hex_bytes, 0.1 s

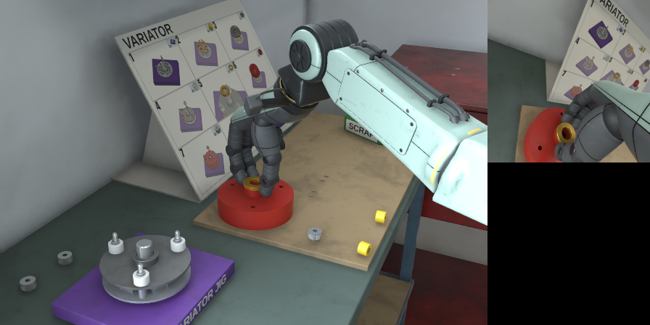R 19 412 798, 0 100 0, -51 0 86, 34, tips 19 30 149, 31 83 150, 8 83 150, -13 52 67. Camera 1278, 0 43 90, 100 0 0

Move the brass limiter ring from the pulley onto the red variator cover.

7F97FE7F8800800800AE67FF7F2804800800800800800800800800800
